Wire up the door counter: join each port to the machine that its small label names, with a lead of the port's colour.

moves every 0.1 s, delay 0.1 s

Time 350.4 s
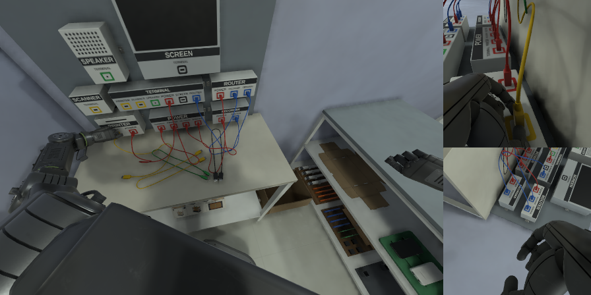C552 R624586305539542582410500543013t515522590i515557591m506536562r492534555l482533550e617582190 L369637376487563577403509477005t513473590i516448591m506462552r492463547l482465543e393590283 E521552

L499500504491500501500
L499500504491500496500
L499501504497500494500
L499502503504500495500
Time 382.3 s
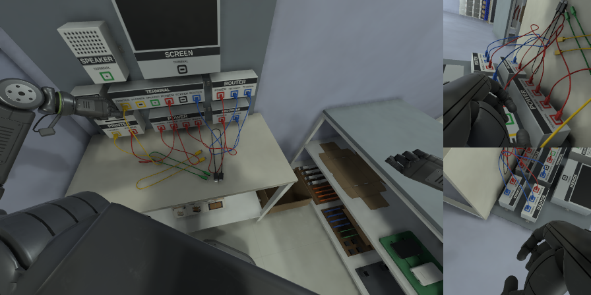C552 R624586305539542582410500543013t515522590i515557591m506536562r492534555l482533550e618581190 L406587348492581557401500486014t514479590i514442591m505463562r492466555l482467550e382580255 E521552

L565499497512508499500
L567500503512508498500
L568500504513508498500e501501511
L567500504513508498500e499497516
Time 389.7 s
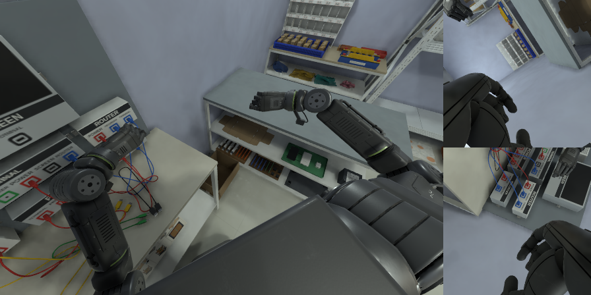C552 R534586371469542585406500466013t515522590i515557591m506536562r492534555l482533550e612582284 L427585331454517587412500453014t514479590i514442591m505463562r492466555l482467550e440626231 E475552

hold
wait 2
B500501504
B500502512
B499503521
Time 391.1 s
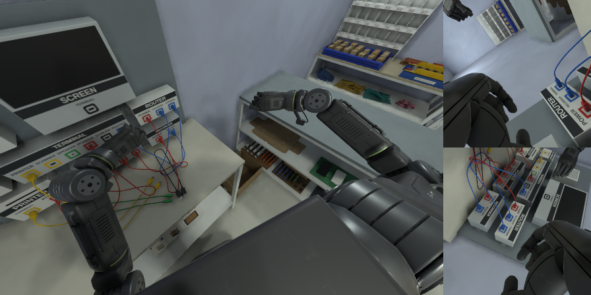C552 R534586370469542585406500466013t515522590i515557591m506536562r492534555l482533550e612581284 L427585330454517587412500453014t514479590i514442591m505463562r492466555l482467550e440626231 E475552

L500499497500500500500 B496512581
B496512583
B496513584
B497512584
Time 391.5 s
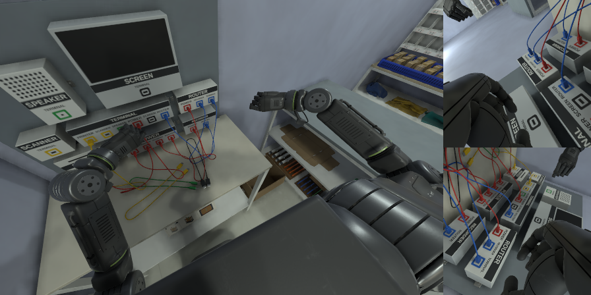C552 R534586370469542585406500466013t515522590i515557591m506536562r492534555l482533550e612581284 L427585330454517587412500453014t514479590i514442591m505463562r492466555l482467550e440626231 E475552

B497512584
B496512582
B496512579
B497511575
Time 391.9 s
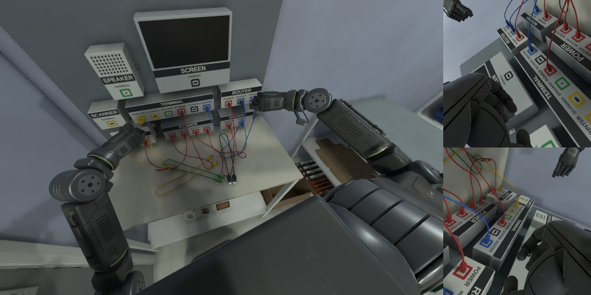C552 R535586370469542585406500466013t515522590i515557591m506536562r492534555l482533550e612581284 L427585330454518587412500453014t514479590i514442591m505463562r492466555l482467550e441626231 E475552

B497510570
B497509564
B497508557
B498508550
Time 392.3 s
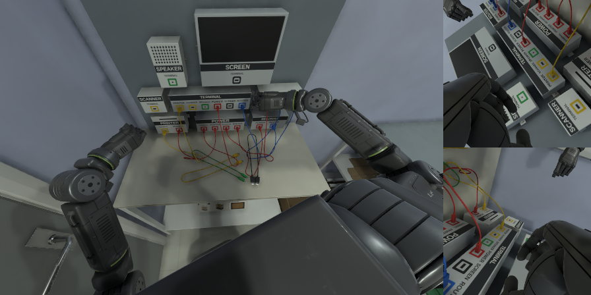C552 R535586370469542585406500466013t515522590i515557591m506536562r492534555l482533550e612582284 L427585330454518587412500453014t514479590i514442591m505463562r492466555l482467550e441626231 E475552

B498507542
B499505534
B499503525
B500502515
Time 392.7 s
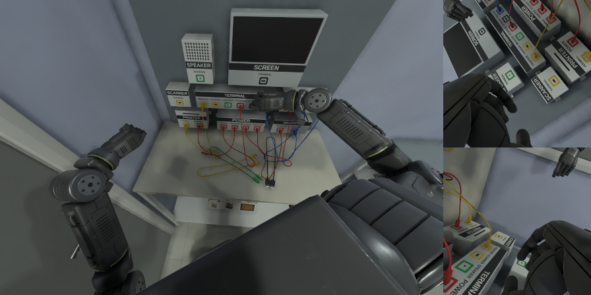C552 R535586371469542585406500466013t515522590i515557591m506536562r492534555l482533550e612582284 L427585331454517587412500453014t514479590i514442591m505463562r492466555l482467550e441626231 E475552

B500501506
L500499499
hold
hold
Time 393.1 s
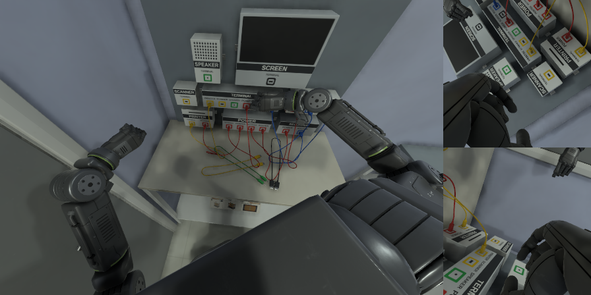C552 R535586370469542585406500466013t515522590i515557591m506536562r492534555l482533550e612582284 L427585331454517587412500453014t514479590i514442591m505463562r492466555l482467550e441626231 E475552

hold
R502509493497507501500t500499500i500501500
R506520487493515501500
R509531480490523502500
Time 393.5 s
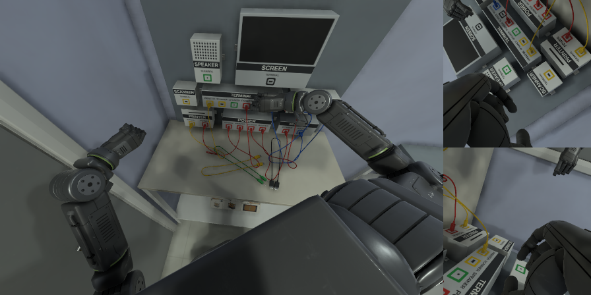C552 R535588370472544586405499470013t515521590i515558591m506536562r492534555l482533550e612582283 L427585331454517587412500453014t514479590i514442591m505463562r492466555l482467550e440626231 E475552

R510535476489527502500e497525469
R511537475488529503500e487540466
R512537476488530503500
R512538478488530503500
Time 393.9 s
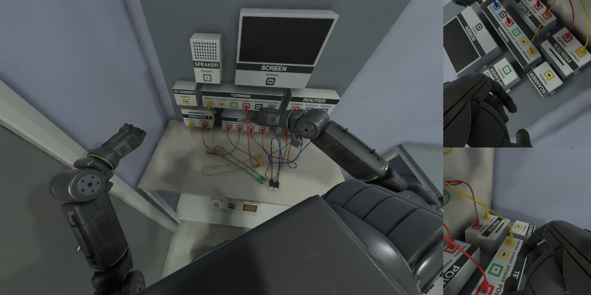C552 R540601362498555583400494502014t515521590i515558591m506536562r492534555l482533550e611589273 L427585331454517587412500453014t514479590i514442591m505463562r492466555l482467550e440626231 E475552

R512538478488530503500
R512538478487531503500
R513538477487531503500
R513538478487530503500
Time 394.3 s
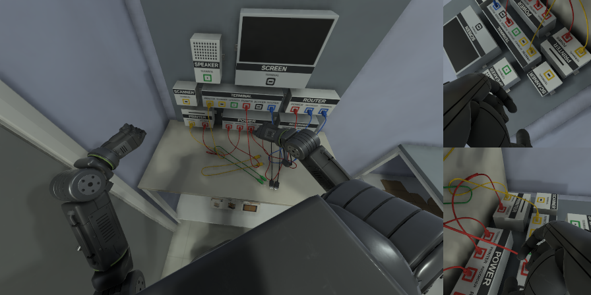C552 R545615354524568570408493539014t515521590i515558591m506536562r492534555l482533550e600606261 L427585331454518587412500453014t514479590i514442591m505463562r492466555l482467550e440626231 E475552

R512537478488529503500
R510533481489525502500
R508526485491520501500
R505516491
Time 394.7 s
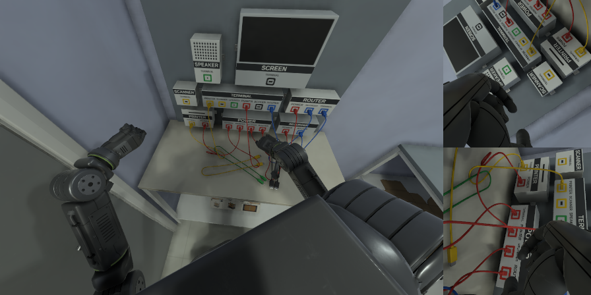C552 R550628347541577548426498567014t515521590i515558591m506536562r492534555l482533550e587617252 L427585331454517587412500453014t514479590i514442591m505463562r492466555l482467550e441626231 E475552

R503507496498505500500
R501501498
hold
hold
hold
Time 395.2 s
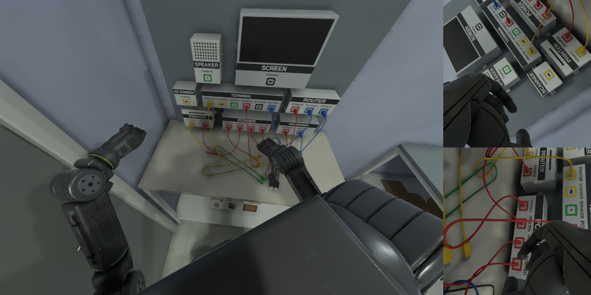C552 R551631345545579543431500572014t515521590i515558591m506536562r492534555l482533550e583619250 L427585331454517587412500453014t514479590i514442591m505463562r492466555l482467550e441626231 E475552

hold
R500499500
hold
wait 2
R488502493500493500500t500503500i500498500
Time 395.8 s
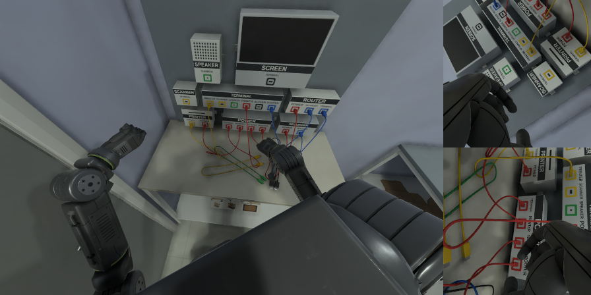C552 R551631346545579543431500572014t515521590i515558591m506536562r492534555l482533550e583619250 L427585331454517587412500453014t514479590i514442591m505463562r492466555l482467550e441626231 E475552

R476504487501486499500t500503499
R463507480501478499500t501512496i502490496m500500498r500500498l500500499e510493491
R456508477502473499500t500503500i500497500m499500500r499500500l500500501e513492494
R451510477501471500500t500507498i501492497m500500499r500500499l500500499
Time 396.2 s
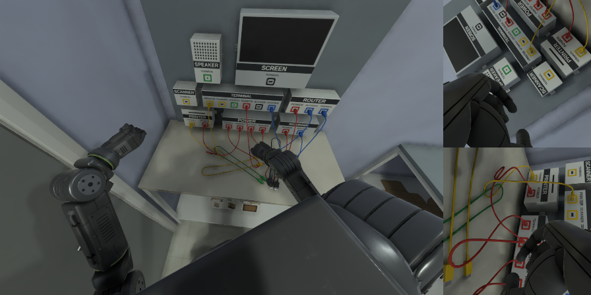C552 R542633341537578551419500559004t515527589i516553589m506537562r492534555l482533549e585618248 L427585331454517587412500453014t514479590i514442591m505463562r492466555l482467550e441626231 E475552

R448511479501470500500t499495502i499502502m500500501r500500501l500500501
R446512484501470500500t500500499i500496499l500501500
R444513490501471500500t500496502i499504503l500500501
R443515496500473500500i499503501
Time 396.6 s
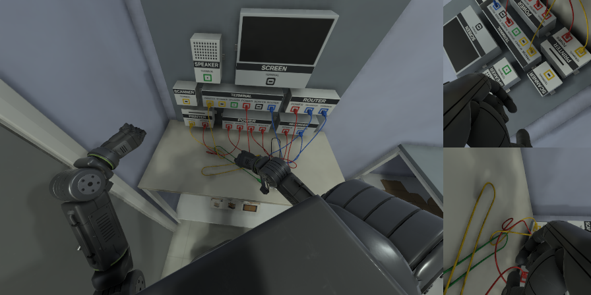C552 R523637336518576562404500527004t515527589i515550590m506536562r492534555l482533550e589615251 L427585331454517587412500453014t514479590i514442591m505463562r492466555l482467550e441626232 E475552

R442515500500474500500
R442514502500475501500i500501500e484506545
R443514503500475501500e480505545
R443515504500475501500e476504545
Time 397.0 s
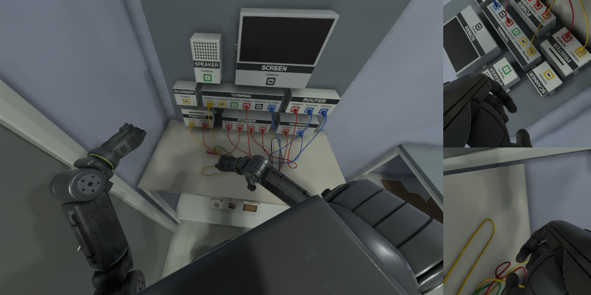C552 R503642336498576565400501497007t515525591i515554591m505536562r492534556l482533550e586617265 L427585331454518587412500453014t514479590i514442591m505463562r492466555l482467550e441626231 E475552

R444518505499476500500
R450525507499479500500
R457532509500482501500
R469533509500487501500
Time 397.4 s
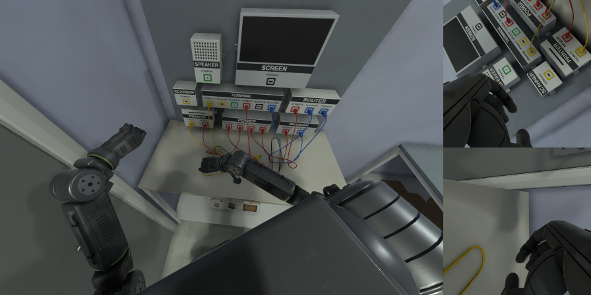C552 R483650338482577561405501470007t515525591i515554591m505536562r492534556l482533550e577618280 L427585331454518587412500453014t514479590i514442591m505463562r492466555l482467550e441626231 E475552

R479529508500491501500
R489518505
hold
hold
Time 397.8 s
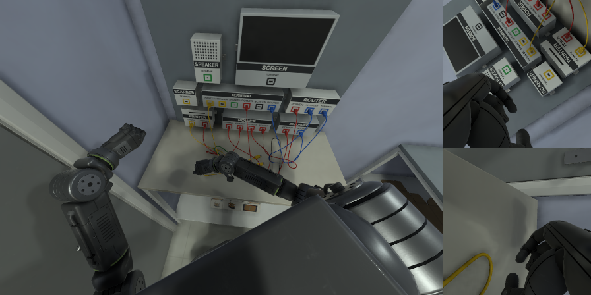C552 R476659340475577559408500461007t515525591i515554591m505536562r492534556l482533550e571618287 L427585330454518587412500453014t514479590i514442591m505463562r492466555l482467550e441626231 E475552

hold
R500507498500499500500
R501515498
R501518498
R501515498
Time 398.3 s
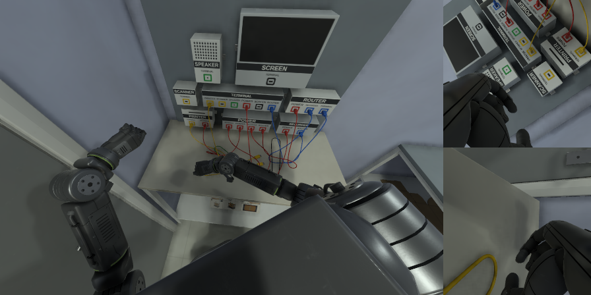C552 R476661340474577559408500460007t515525591i515554591m505536562r492534556l482533550e570618287 L427585331454517587412500453014t514479590i514442591m505463562r492466555l482467550e441626231 E475552

R501512498
R500509498
R500506499
hold
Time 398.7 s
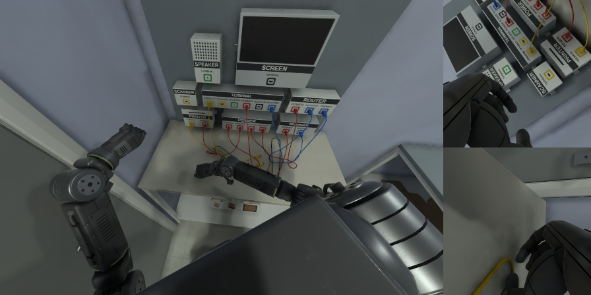C552 R476666340474577559409500460007t515525591i515554591m505536562r492534556l482533550e570619287 L427585331454517587412500453014t514479590i514442591m505463562r492466555l482467550e441626231 E475552

hold
hold
Rt500505500i500495500
hold
hold
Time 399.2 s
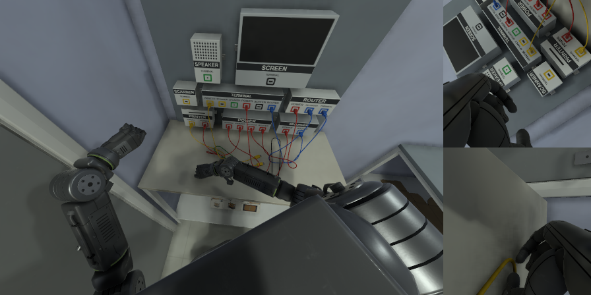C552 R476667340474577559409500460004t514527590i515552591m505536562r492534556l482533550e570619287 L427585331454517587412500453014t514479590i514442591m505463562r492466555l482467550e441626231 E475552

Ri501495500
Rt501502500
Ri500496500
Rt500503500i500496500
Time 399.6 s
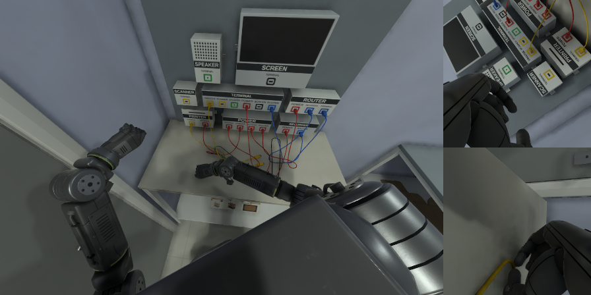C552 R476667340474577559409500460000t514531590i516547591m505536562r492534556l482533550e570619287 L427585331454517587412500453014t514479590i514442591m505463562r492466555l482467550e441626231 E475552

Rt500504500i500496500
Ri500496500
Rt500504500i500496500
Rt500504500
Rt500505500i500498500
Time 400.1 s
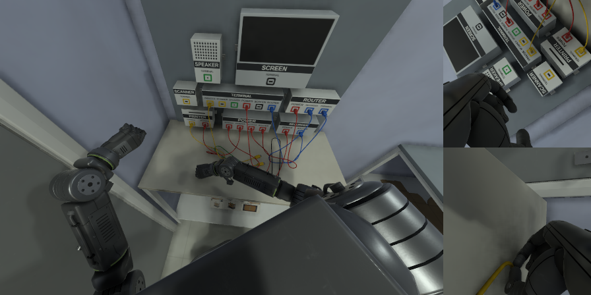C552 R476667340474577559409500460000t514533591i516544592m506536562r492534556l482533550e570619287 L427585331454517587412500453014t514479590i514442591m505463562r492466555l482467550e441626232 E475552

Rt501505497i501495497m500500499r500500499l500500499
Rt502510494i502490494m500500497r500500498l501500498
Rt502514491i503486491r500500497
Rm500500497l501500498
Rm500500497r500500498l501500498
Rr500500498
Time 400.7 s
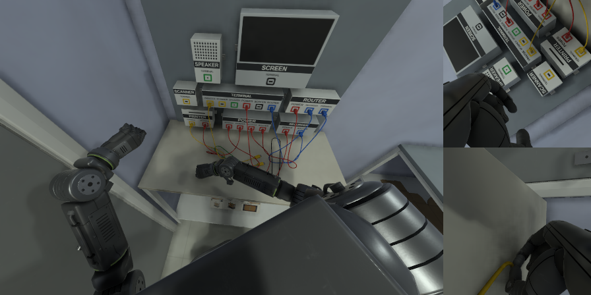C552 R476667340474577559409500460000t514534591i516545592m506537559r492534553l483533548e570619287 L427585331454517587412500453014t514479590i514442591m505463562r492466555l482467550e441626232 E475552

Rm500500497r500500498l500500498
Rr500500498l500500498
Rm500500497r500500498
Rr500500498l500500498
R498497498r500501498l500501498
R492488495m500501499
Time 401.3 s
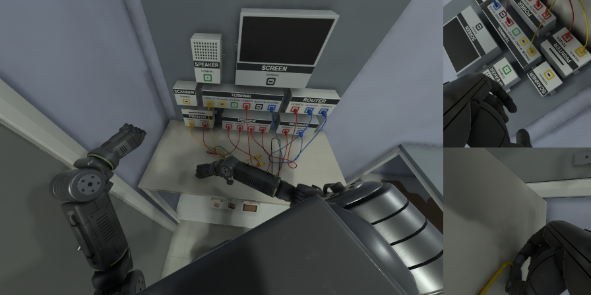C552 R476667340474577559409500460000t514534591i516545592m506537554r492533549l482533545e570619287 L427585331454517587412500453014t514479590i514442591m505463562r492466555l482467550e441626232 E475552

R485480491m500501499r500501499e489505494
R481475489t502510494i502490494m500501499r500501499l500501499
R479478487t501507496i501493496
R476484486
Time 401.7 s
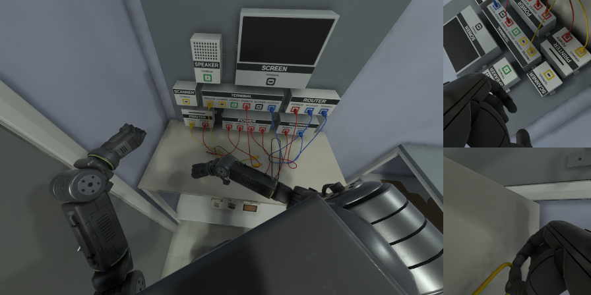C552 R471661337474577559409500460000t514534591i516544592m506538553r492535548l482534543e567620285 L427585331454517587412500453014t514479590i514442591m505463562r492466555l482467550e441626231 E475552

R474490485r499501499l500501500
R472495484
R471498483
R471499483
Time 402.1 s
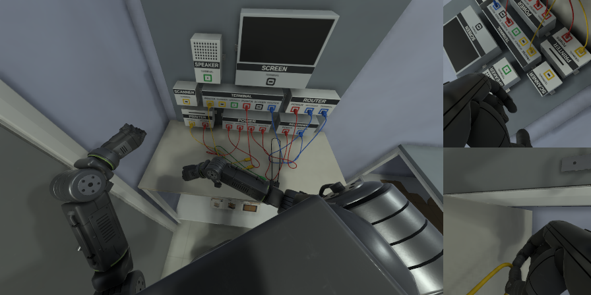C552 R462658332474577559409500460000t514534592i516544592m506538553r491536547l482535543e560623283 L427585331454517587412500453014t514479590i514442591m505463562r492466555l482467550e441626231 E475552

R471499483r500501500
R472499483
R472500483e477503498
R472502483e480500503
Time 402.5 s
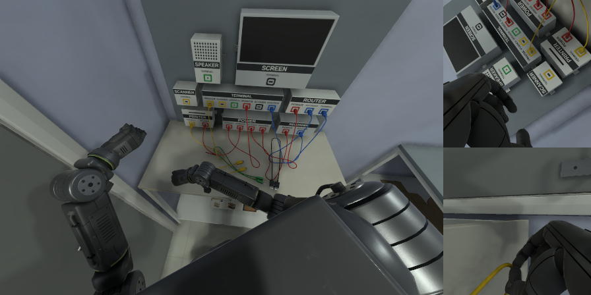C552 R452657327474577559408500460000t514534592i516544592m506538553r491536547l482535543e551625281 L427585331454517587412500453014t514479590i514442591m505463562r492466555l482467550e441626231 E475552

R475508484e483498507
R478515487e485498505
R483521489
R486522490
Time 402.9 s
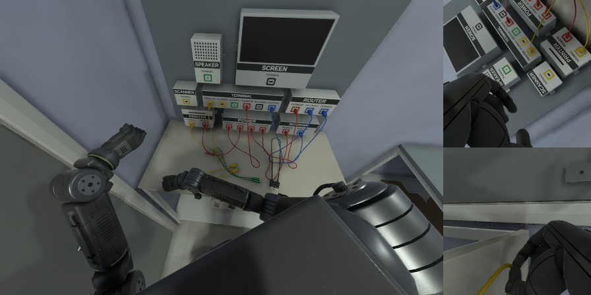C552 R443661322474577559408500460000t514534592i516544592m506538553r491536547l482535543e545624282 L427585331454517587412500453014t514479590i514442591m505463562r492466555l482467550e441626231 E475552

R491518492
R495510495
hold
hold
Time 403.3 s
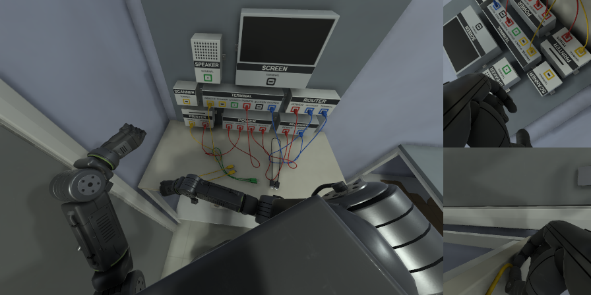C552 R440667319474577559409500460000t514534592i516544592m506538553r491536547l482535543e541625280 L427585331454517587412500453014t514479590i514442591m505463562r492466555l482467550e441626231 E475552

Rt502508495i502492495
hold
Rt501507495i501494495m500500501
Rt500499498i500502498m500499504r500500501l500500502
Rt500490499i499511499m500500505r500499504l501497504
Rt500487501i498513500m500499505r500498505l501498506
Rt500487502i499512501
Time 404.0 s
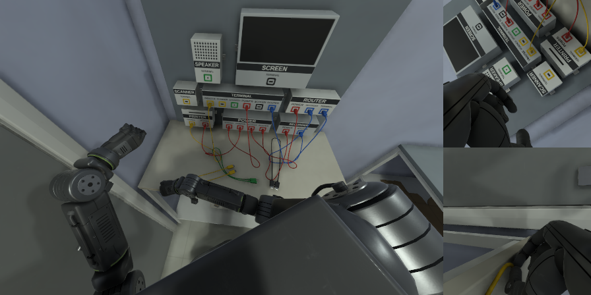C552 R440667319474577559409500460000t514532590i516547591m506537556r491536549l482535545e541625280 L427585331454517587412500453014t514479590i514442591m505463562r492466555l482467550e441626231 E475552

Rt500494500i499506500m499500504r500500502l500500503
Ri500502500m499500504r500500502
Rm500500503
hold
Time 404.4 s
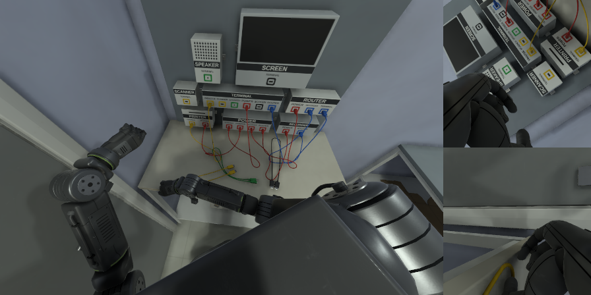C552 R440667319474577559409500460014t514521591i514559591m505537561r491535553l482533549e541625280 L427585331454517587412500453014t514479590i514442591m505463562r492466555l482467550e441626231 E475552

Rr500500501
R500492499
R500479499
R506468500500502500500r500499501
R515464502500506500500e513500503
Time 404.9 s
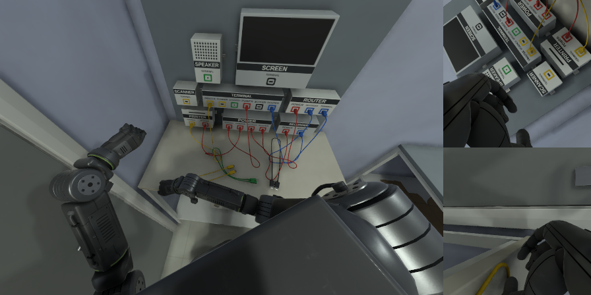C552 R440664319474577559409500460014t514521590i514559591m505537562r491535554l482533550e541625281 L427585331454517587412500453014t514479590i514442591m505463562r492466555l482467550e441626231 E475552

R530469504500512500500e523501498
R545476507500518500500
R557482509500523500500
R563485510500526500500
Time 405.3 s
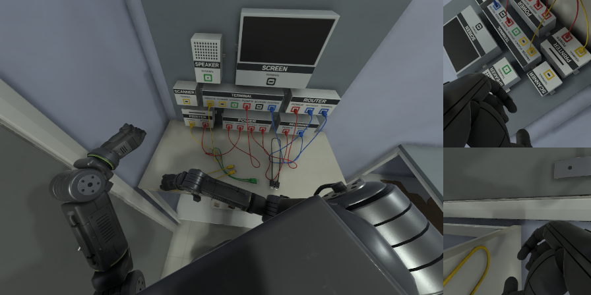C552 R449653321481577561404500471014t514521590i514559591m505537562r492534555l482533550e548625280 L427585331454517587412500453014t514479590i514442591m505463562r492466555l482467550e441626231 E475552

R564487510501527500500
R564488511501527499500
R564490512501529499500
R562494513500531499500
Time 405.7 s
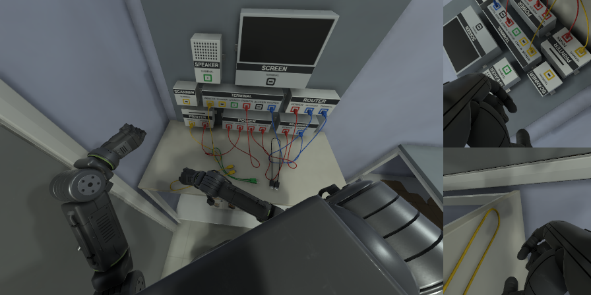C552 R471648325500577564400499501014t514521590i514559591m505537562r492534555l482533550e560627268 L427585331454517587412500453014t514479590i514442591m505463562r492466555l482467550e441626231 E475552

R557501514500532499500
R550509515500533499500e498501472
R544516516501534499500e493502480
R539520516501534499500e491502490
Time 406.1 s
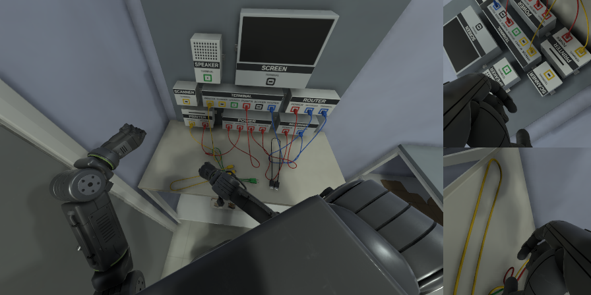C552 R492648330524577559407500537014t514521590i514559591m505537562r492534555l482533550e564627257 L427585331454517587412500453014t514479590i514442591m505463562r492466555l482467550e441626231 E475552

R537521517501534499500e489502496
R536520517500533499500e483503497
R533519516500531499500e480503496
R528516513500526500500
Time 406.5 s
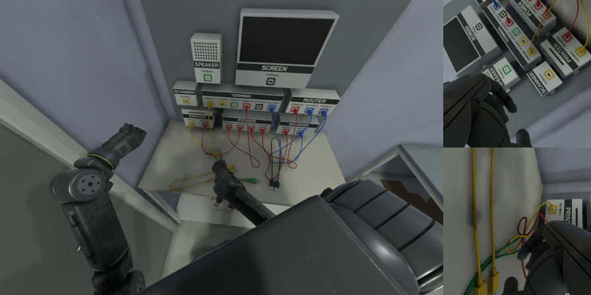C552 R506655336545577545430500571014t514521590i514559591m505537562r492534555l482533550e561627254 L427585331454517587412500453014t514479590i514442591m505463562r492466555l482467550e441626231 E475552

R519511508500518500500
R510506504500510499500
R504503501500504499500
hold
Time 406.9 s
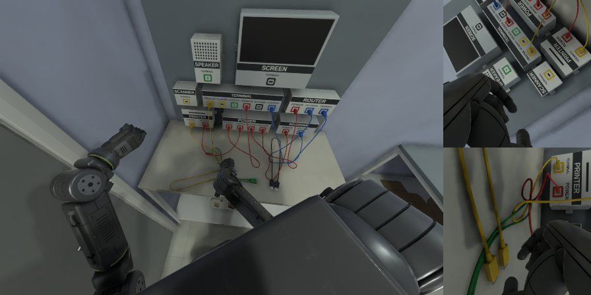C552 R514659339555577532449500586014t514521590i514559591m505537562r492534555l482533550e556628253 L427585331454517587412500453014t514479590i514442591m505463562r492466555l482467550e441626231 E475552

hold
hold
R498504508498502499500t500502500i500498500
R496508517495505498500t501508497i501493497m500500498r500500499l500500499
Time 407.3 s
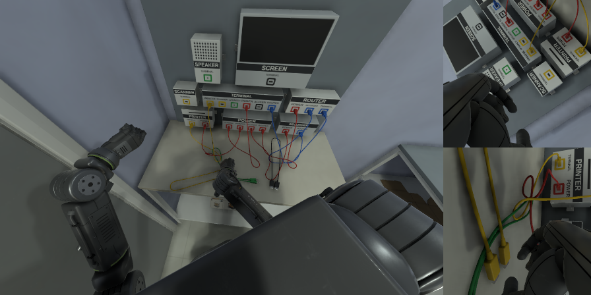C552 R514659340556577532450501587014t514521590i514559591m505537562r492534555l482533550e555628253 L427585331454517587412500453014t514479590i514442591m505463562r492466555l482467550e441626231 E475552

R495511522494506498500t500503499i500497499m499500500r500501500l501500500
R495511519494505498500t500508497i501493497m500500498r500500498l500500499
R497510512t499497502i499503502m500500501r500500501l500500501
R499509504t500496502
